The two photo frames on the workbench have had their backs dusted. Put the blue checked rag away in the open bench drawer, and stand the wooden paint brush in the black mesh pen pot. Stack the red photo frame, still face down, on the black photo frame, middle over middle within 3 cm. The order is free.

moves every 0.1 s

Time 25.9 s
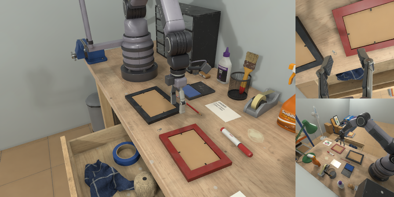C531 R517593392500600500536500407047

hold
hold
hold
R500515500
R499530501
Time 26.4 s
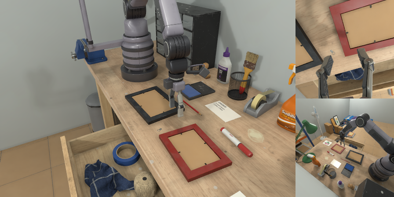C531 R517598392500600500536500407047

R499539501
R499541501500499500500
R499538501
R499530500
R500522500
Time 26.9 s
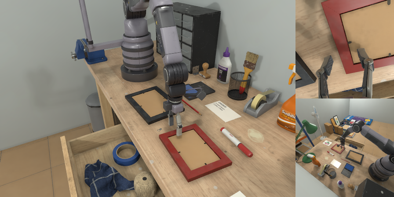C531 R516617392500600500536500407047

R500515500
R500507500
hold
hold
R500500501
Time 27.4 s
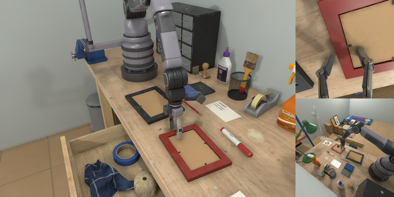C531 R516619392500600499536499407047

R500498501501500501464
hold
R500499500500500500500
hold
hold
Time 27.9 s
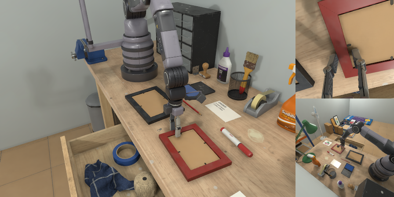C531 R516618392500600500536500407024

hold
hold
hold
hold
hold
R500490501
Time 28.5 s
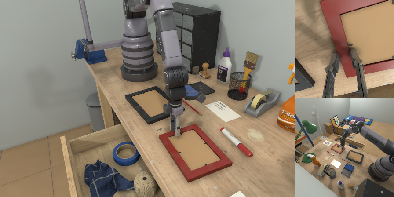C531 R516618392500600500536500407021

R499479502
R497471507
R492472517
R486480530500499500500
R481492541500498500500
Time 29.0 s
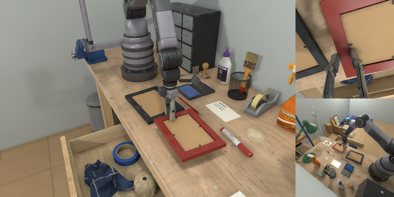C531 R512606402499600500537501407021

R479499547500497500500
R478500548500497500500
R478501548
R478501548500498500500
R479501548500497500500
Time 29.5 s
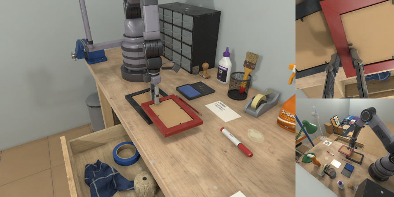C531 R500607428500600500542500409021

R478501547
R478501547500498500500
R478501547500497500500
R481501543
R484501537499498500500
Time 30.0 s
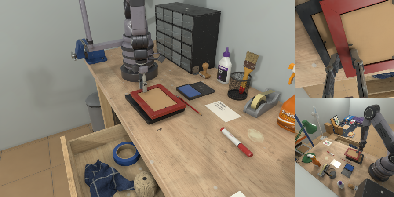C531 R489607453500600500545500411021

R488501528
R491500519
R495500509
hold
R500499500
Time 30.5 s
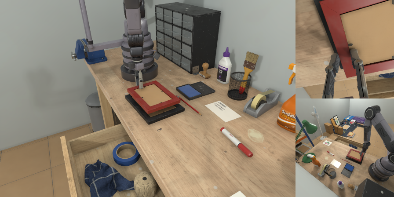C531 R485608460500600500546500411021

hold
hold
hold
R500505500
R500510500
R500511500
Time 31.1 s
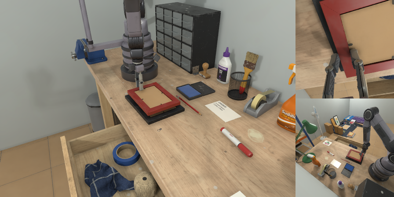C531 R485610460500600500546500411021

R500511500
R500510500
R500509499
R500505500
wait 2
R500500500
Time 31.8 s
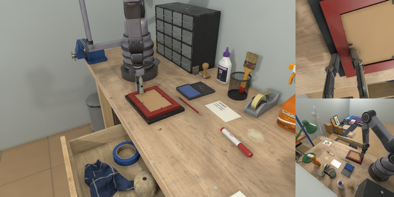C531 R485614459500600500546500411021

R500500500500500500511
hold
hold
hold
R500497500500500500507
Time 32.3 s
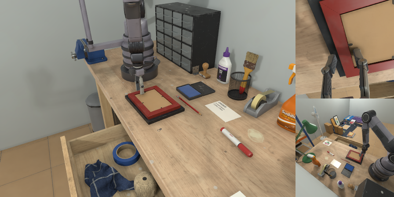C531 R485614459500600500546500411033

R500487497
R500475493501500500519
R500464491
R501458491500500500523
R501460493
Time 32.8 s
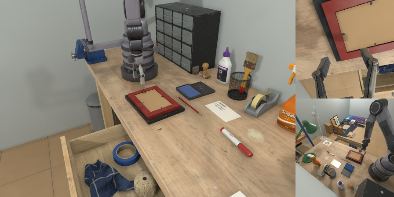C531 R486598456500600500546500411062

R500466496500500500512
R500474497
R500482497
R500491498
hold
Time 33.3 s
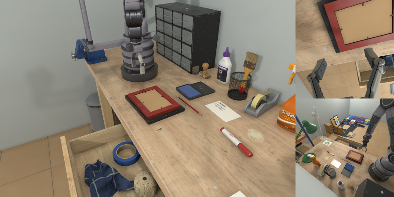C531 R486587454500600500546500411070

hold
hold
hold
hold
hold
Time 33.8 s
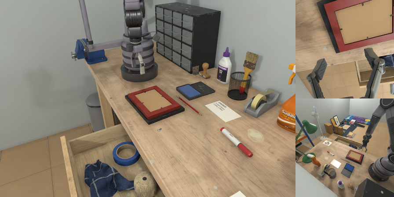C531 R486587454500600500546500411070

hold
hold
hold
hold
hold
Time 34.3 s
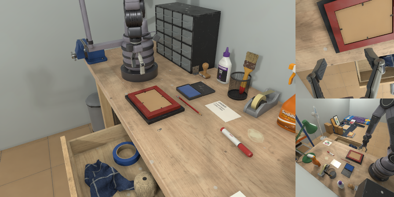C531 R486587454500600500546500411070

done
